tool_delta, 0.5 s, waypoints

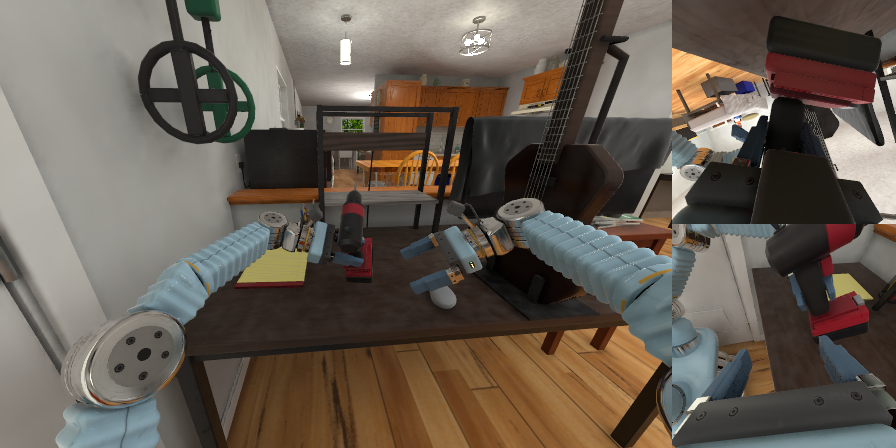R 169 267 431, -82 54 17, 5 -22 98, 94. L 56 268 511, 96 29 4, 13 -53 84, 45. Camera 428, 0 35 94, 100 0 0

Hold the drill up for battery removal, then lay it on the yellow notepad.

R505540505480523555500 L495477493498495529490
